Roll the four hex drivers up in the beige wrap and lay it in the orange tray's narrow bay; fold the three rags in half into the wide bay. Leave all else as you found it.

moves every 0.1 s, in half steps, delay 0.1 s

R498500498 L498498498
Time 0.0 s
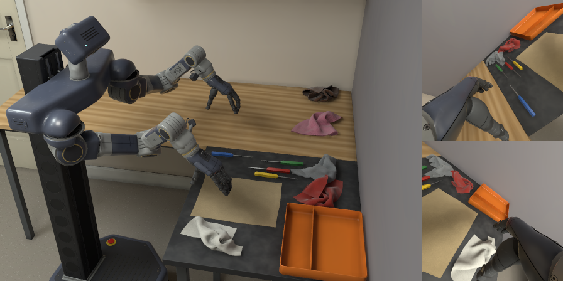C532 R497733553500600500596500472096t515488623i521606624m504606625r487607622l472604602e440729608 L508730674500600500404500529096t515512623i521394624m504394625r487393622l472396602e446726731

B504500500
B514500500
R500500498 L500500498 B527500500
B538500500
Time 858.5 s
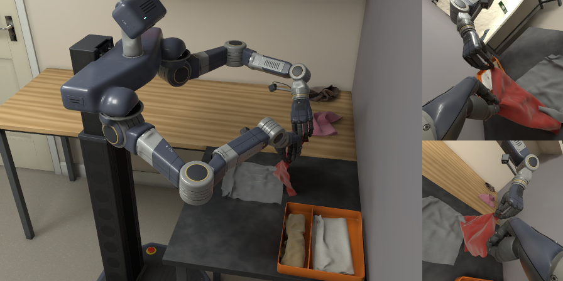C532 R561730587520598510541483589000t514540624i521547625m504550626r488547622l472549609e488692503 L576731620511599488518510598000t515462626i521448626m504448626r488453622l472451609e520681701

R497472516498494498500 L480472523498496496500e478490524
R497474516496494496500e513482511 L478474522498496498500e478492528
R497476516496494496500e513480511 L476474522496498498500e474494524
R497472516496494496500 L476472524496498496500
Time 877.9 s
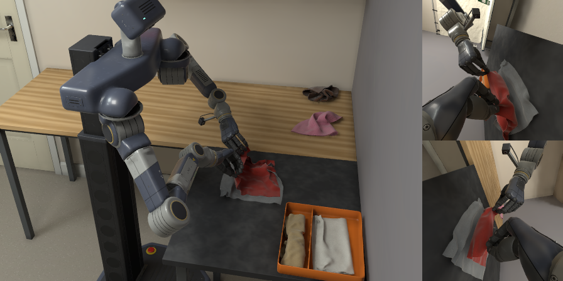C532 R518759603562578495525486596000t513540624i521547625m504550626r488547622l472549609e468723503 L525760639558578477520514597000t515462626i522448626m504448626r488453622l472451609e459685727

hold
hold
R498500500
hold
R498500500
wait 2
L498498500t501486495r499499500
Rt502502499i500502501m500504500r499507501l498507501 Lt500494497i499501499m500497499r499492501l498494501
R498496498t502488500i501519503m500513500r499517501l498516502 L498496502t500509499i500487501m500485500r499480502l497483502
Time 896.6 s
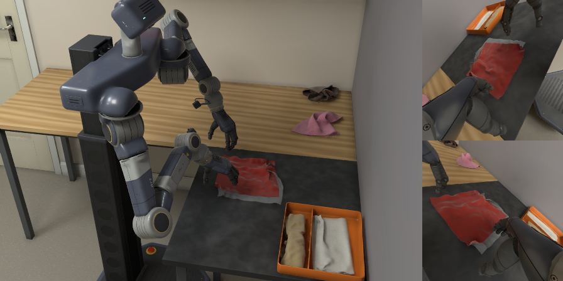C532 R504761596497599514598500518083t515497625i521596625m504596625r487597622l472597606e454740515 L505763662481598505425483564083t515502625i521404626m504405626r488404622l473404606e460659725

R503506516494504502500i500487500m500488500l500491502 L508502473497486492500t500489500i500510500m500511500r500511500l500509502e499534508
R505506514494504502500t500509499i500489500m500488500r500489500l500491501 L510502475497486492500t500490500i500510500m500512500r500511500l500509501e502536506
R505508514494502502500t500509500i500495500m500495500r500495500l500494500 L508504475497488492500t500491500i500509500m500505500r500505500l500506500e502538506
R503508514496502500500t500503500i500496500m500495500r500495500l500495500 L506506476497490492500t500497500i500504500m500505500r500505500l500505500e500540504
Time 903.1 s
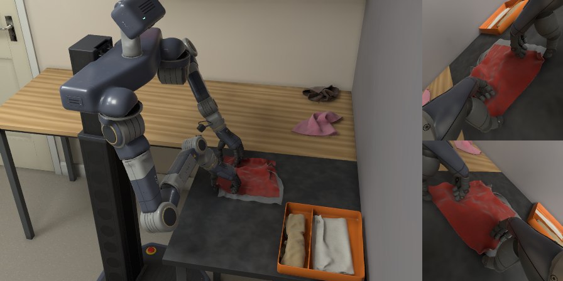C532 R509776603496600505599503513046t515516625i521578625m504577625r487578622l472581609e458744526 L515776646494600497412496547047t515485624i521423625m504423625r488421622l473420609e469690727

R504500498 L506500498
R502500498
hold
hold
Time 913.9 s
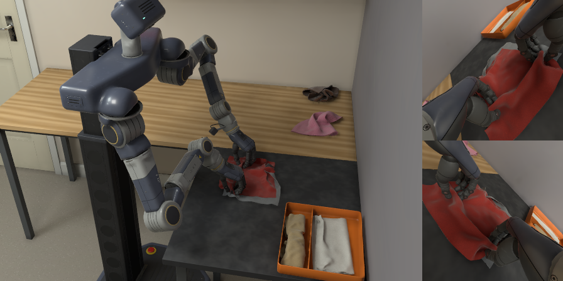C532 R517776602501600503599499513012t515531625i521558626m504559625r487558622l472559609e460742525 L528776641499600497414501551015t515470625i521442626m505438626r488445622l473440609e489685723

Rt500505500i500494500m500495500r500495500l500495500 Lt500494500i500507500m499505500r500506500l500505500
Ri500495500m500495500r500495500l500495500 Lt500493500i500508499m500505500l500505500
Rt500505500i500494499m500495500r500495500l500495500 Lt500493500i499508498m500506500r500503500l500505500
Rt499506500i500494498m500495500r500495500l500495500 Lt500492499m500506499l500505500
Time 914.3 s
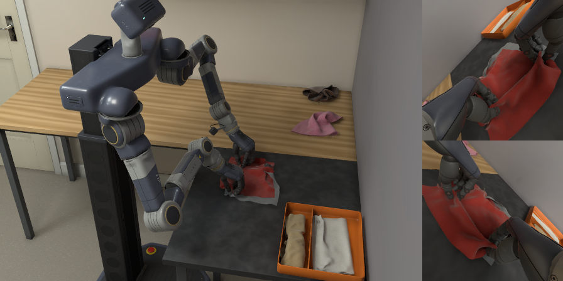C532 R517776602501600503599499513003t516535625i522553626m504554625r487552622l472553609e460742525 L528776641499600497414501551004t515465625i522449626m504444626r488452622l472446609e489685723

Rt499507499m500494499r500496500 L500504500t500497499m500506500l500504500
Rt500505499i499496499m500498499 Li500503499m500506499
Rt500511497i498493498m500497498 Lt500492498m500502499
Rt500515495i498490497m500496498 Lt501487497i500504499
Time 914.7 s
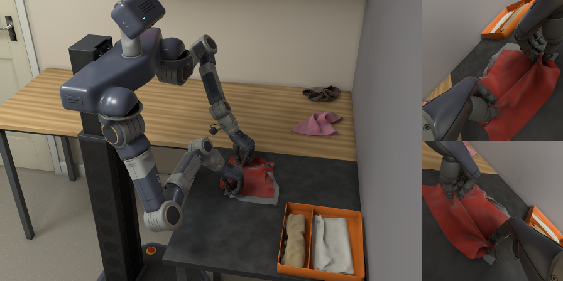C532 R517776602501600503599499513002t516535626i522552626m504552626r487547622l472549609e460742525 L528776641499600497414501551001t515466626i521450625m503449626r487453622l472451609e490685723

Lt501483495i499506498m501502498
Lt501483495i499507497
Rt501515495 Li499508497
hold
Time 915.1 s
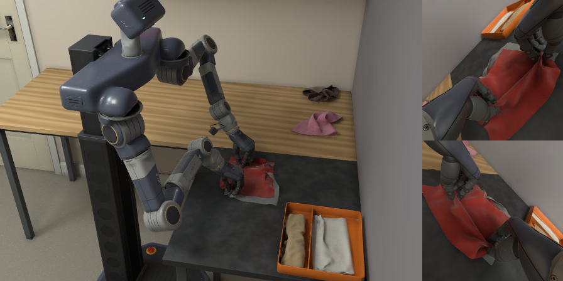C532 R517776602501600503599499513001t515536626i521552626m503552626r487547622l472549609e460742525 L528776641499600497414501551001t515464625i522449626m504447626r487453622l472451609e490685723

R498504498
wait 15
R498498498 L500498500
R498494498 L500492500502498500500
R498488498500498500500 L498488500
R498484498 L496484500
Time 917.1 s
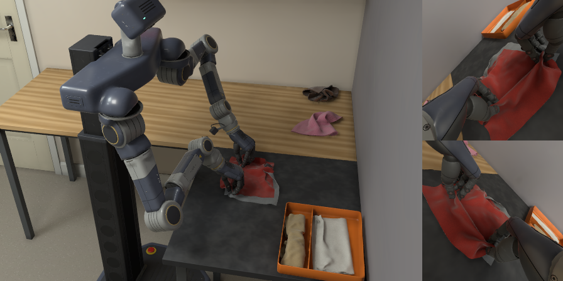C532 R517775602501600503599499513001t515536625i521552626m503552626r487547622l472549609e461742526 L529775642499600498414500551000t515463625i522448626m504447626r487453622l472451609e490684722

R498482498e512492497 L496482500
R498482500 L498482498
R500482498 L500482498
R500480498 L500480498
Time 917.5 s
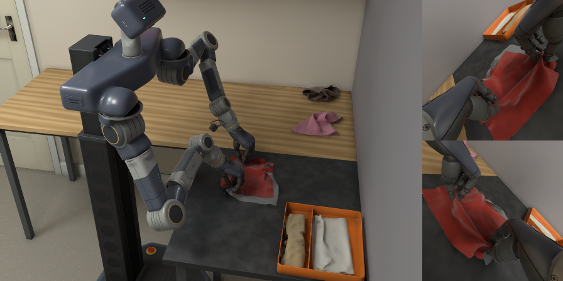C532 R517771602501600503599499514001t515536625i521552626m503552626r487547622l472549609e463741525 L529771642499600498414500550000t515463625i522448626m504447626r487453622l472451609e490681723

R500478498 L500478498
R500478498 L502478498
R502478498502500498500 L502476496498500498500
R502476498 L502476496
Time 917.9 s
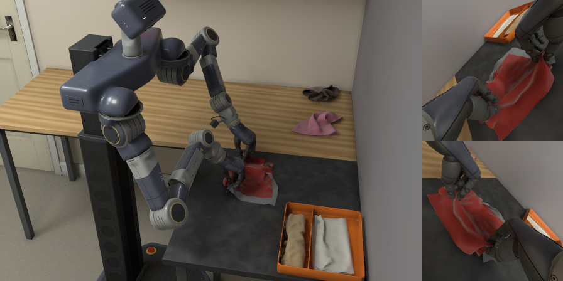C532 R517767602501600503599499514001t515536625i521552626m503552626r487547622l472549609e465740526 L529767641499600498414501550000t515463625i522448626m504447626r487453622l472451609e491676722

R502474496 L502474498498500498500
R502476496500500498500 L502474498
R502484498 L500484498
hold
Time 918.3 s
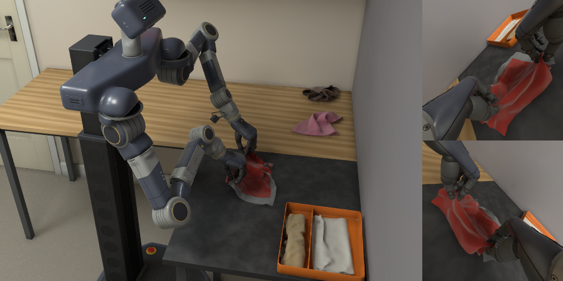C532 R518762601502600504599498514001t515536625i521552626m503552626r487547622l472549609e467739526 L530761641500600496414502551000t515463625i522448626m504447626r487453622l472451609e490671722

hold
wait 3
R498500498 L500500500
hold
R498500498
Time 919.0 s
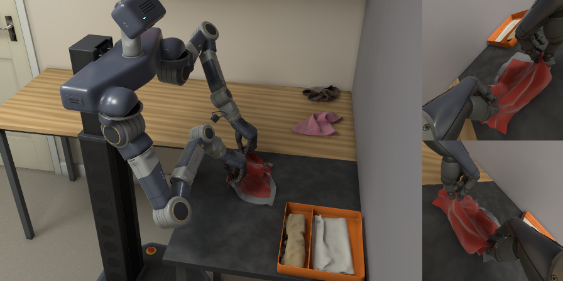C532 R519761601502600504599498513001t515536625i521552626m503552626r487547622l472549609e467739526 L531761641500600496414502550000t515463625i522448626m504447626r487453622l472451609e491671722

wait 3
R500504498 L502504498
R504508496 L504508498
R506510496 L506508496
R506510496 L506508496
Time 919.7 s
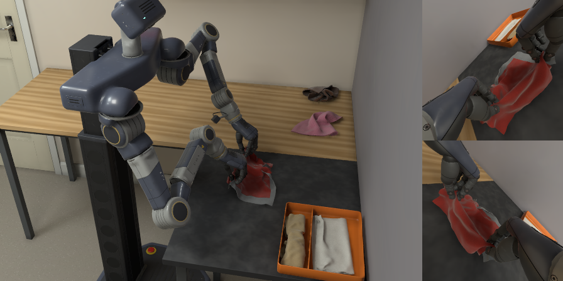C532 R519762601502600504599498513001t515536625i521552626m503552626r487547622l472549609e467739526 L531762641500600496414502550000t515463625i522448626m504447626r487453622l472451609e491672722

R506510496 L506510496
R506510496e502496494 L506510496
R506510494 L508510497
R508508495 L508510495
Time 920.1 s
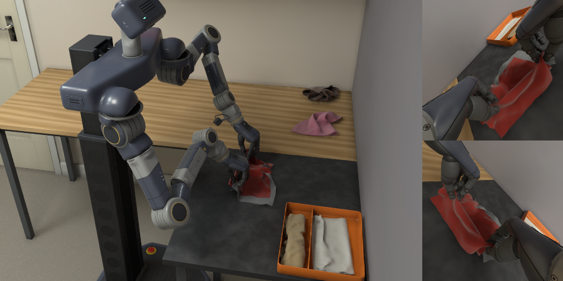C532 R521765600502600503599498514001t515536625i521551626m503552626r487547622l472549609e466739525 L533765640500600496414502550000t515463625i522448626m504447626r487453622l472451609e493674721

R510508495 L508508495
R510510495 L510508497
R510510495 L512508495
R510510495 L512510495
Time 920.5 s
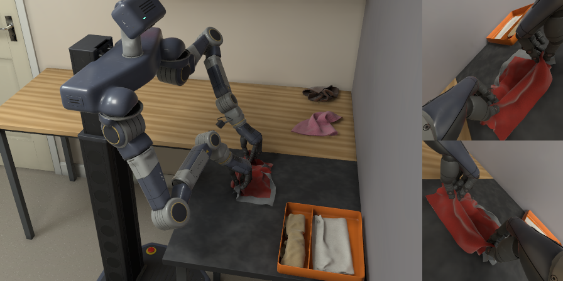C532 R524767599502600503599498513001t515536625i521552626m503552626r487547622l472549609e466739524 L536767640500600496414502550000t515463625i522448626m504447626r487453622l472451609e495676720

R512510495 L512510495
R512508495 L510508495
R506504496 L506504496
hold
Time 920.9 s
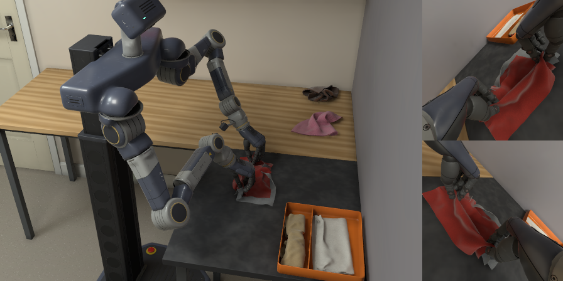C532 R527770599502600504599498513001t515536625i521552626m503552626r487547622l472549609e466739524 L539770639500600496414502550000t515463625i522448626m504447626r487453622l472451609e498678719

hold
hold
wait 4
R490504501 L492504501
R484510503 L486510503
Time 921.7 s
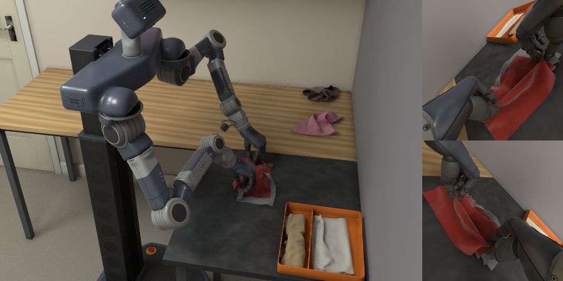C532 R527770599502600504599498513001t515536625i521552626m503552626r487547622l472549609e466739524 L539770639500600496414502550000t515463625i522448626m504447626r487453622l472451609e498679719

R482512505 L482512503
R482510505 L482510505
R482508503 L480508504
R482506503 L480504504
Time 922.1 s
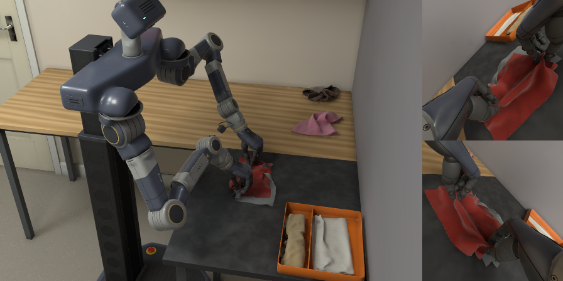C532 R524772600502600504599497514001t515536625i521552626m503552626r487547622l472549609e463741525 L536772639500600496414502550000t515463625i522448626m504447626r487453622l472451609e495682721

R480504504 L480504504
R480502504e496502500 L480504504e485504507
R480502504e496502500 L480502504e486504505
R480502504e494504502 L480502504e483504507
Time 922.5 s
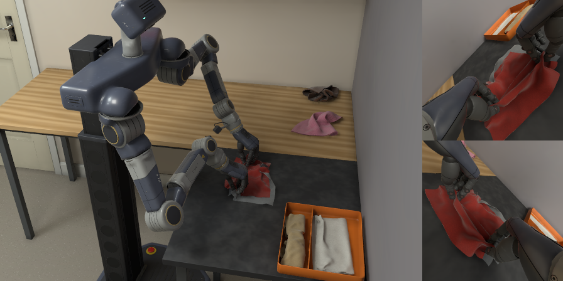C532 R520773601502600504599497513001t515536625i521552626m503552626r487547622l472549609e461742525 L532773641501600496414502550000t515463625i522448626m504447626r487453622l472451609e491684722

R478504504e492504501 L480504504e481504507
R480502504 L480502504e481506507
R482502503 L482502505e484504505
R484502503 L484502503e485502507
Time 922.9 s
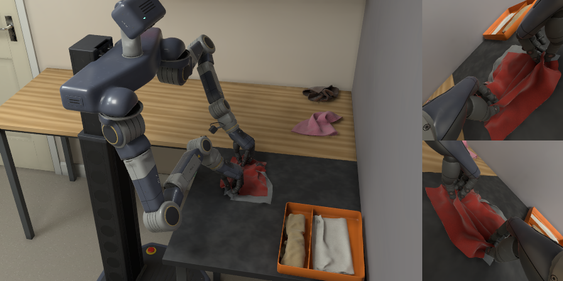C532 R516774602502600504599497513001t515536625i521552626m503552626r487547622l472549609e460743525 L528774642501600496414502550000t515463625i522448626m504447626r488453622l472451609e486685724

R486502503 L484502503e486506503
R484502503 L486504503e488502505
R486500503 L486502505e488500503
R488502503 L486502503e488502505
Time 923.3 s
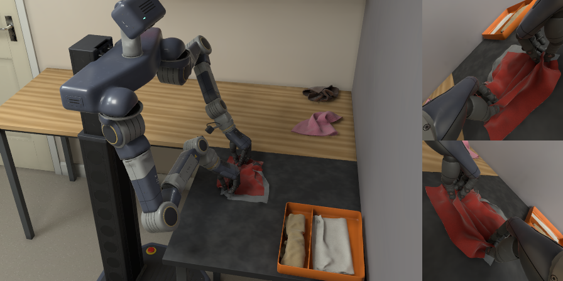C532 R513775603502600504599497513001t515536625i521552626m503552626r487547622l472549609e458743525 L525774643501600496414502550000t515463625i522448626m504447626r488453622l472451609e483686725

Le494502504
R496498500 L496500500500500500500
R498498498
hold
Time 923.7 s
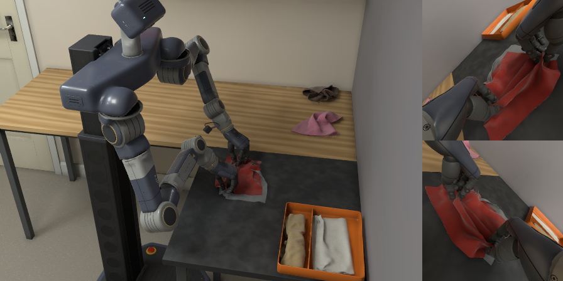C532 R511775603502600504599497513001t515536625i521552626m503552626r487547622l472549609e458743526 L523775643501600496414502550000t515463625i522448626m504447626r487453622l472451609e481686725

L498500500
R498500498 L498502500
R498504498 L498504500
L498506500
R498504500 L498506502
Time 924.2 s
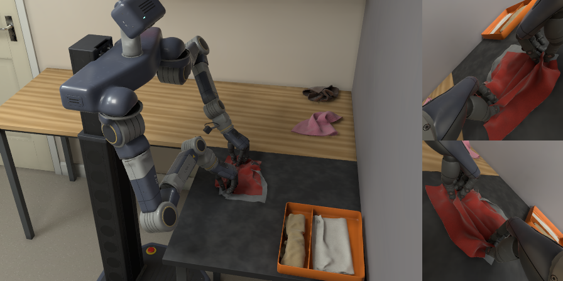C532 R511775603502600504599497513001t515536625i521552626m503552626r487547622l472549609e457743525 L523775643501600496414503551000t515463625i522448626m504447626r487453622l472451609e481687725

hold
hold
Rm501496498l500501500 Lt501486495
Rt500506498i500500499m501504500r499508501l498508502 L500506500t500495498i499500500m500496500r499492501l497492502
Rt500489500i501517502m500513500r499520502l497521502 Lt500512500i499483501m500487500r499478502l497480502
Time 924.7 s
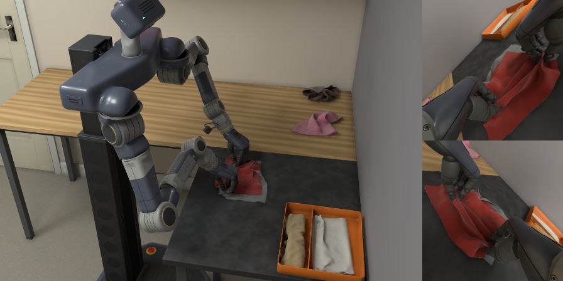C532 R511775603502600504599497513001t515536625i521552626m504552626r487547622l472549609e457743525 L523775643501600496414503551000t515463625i522448626m504447626r487452622l472451609e481687725

Rt500478499i500526500m500524500r499529501l499528501 Lt500524499i499472499m500475500r499470501l499472501
R500502498t500475499i499523499r500525499l502525498 Lt500526500i500472499m500479500r500479500l502475498
Rt500479499i499521497m500521499r501514498 Lt500521498i500476497m500480498r502491498
Rt500486498i500512498m501516498r501507499l502507499 Lt500514498i500485497m500486498r501493499l502493498
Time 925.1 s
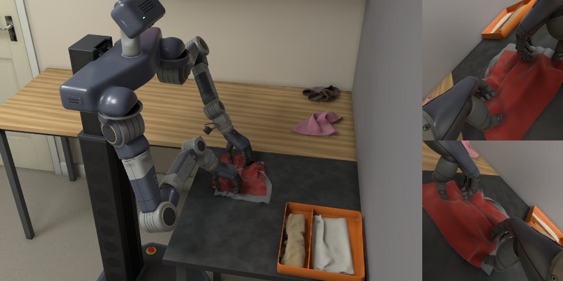C532 R511776603502600504599498513045t515515624i521576626m504575625r486578623l471580610e457743525 L523776643501600496414502550046t515484625i521422626m504424625r487424623l471421610e481687725

Ri500503500m501513499 Lt499510498i500497500m500492499
Rm500503500l501501500 Lt499502500i500503502m500499501r500499500l501501500
Rt500504501r500498500l500497500 Lt500491501i500507502m500503501r500503500l500503500
Rt500511501i500496500m499496501 Lt501485501i500507501m500505501
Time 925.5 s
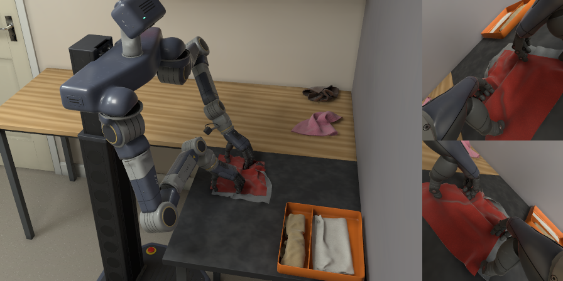C532 R511776603502600503599498513064t515506623i521583625m504587624r487582622l473584610e457743525 L523776643500600496414502550064t515494623i521416625m504414625r488420622l473417609e481688725

Rt500514501i500496500m500496501 Lt501486500i500506500
Rt500511500 Lt500490500m500503500l500501500
Rt500509500i500496500m500496500r500497500l500498500 L500500498i500504500m500504500r500504500l500504500
Rt500505500i500496500m500495500r500495500l500496500 Lt500498500m500504500r500505500l500505500
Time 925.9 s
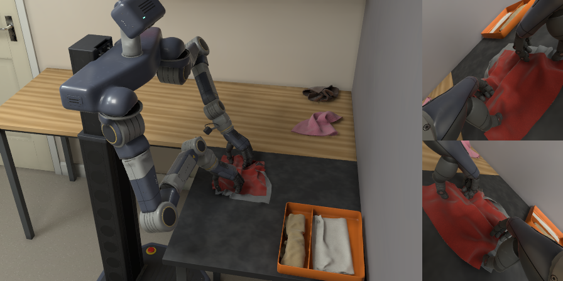C532 R511776603502600504599498513047t515519624i521579625m504584625r487580622l472581610e457743525 L523776643500600496414502550043t515479624i521423625m504419625r488422622l472420609e481687725

Rt500502500r500495500l500495500 L500500500m500504500r500505500l500505500
R500502498i500498500m500496500r500495500l500495500 L500500500i500502500m500503500r500504500l500504500
Rm500497500r500496500l500496500 L500500498l500503500
Rt500499500 L500500498r500502500l500502500
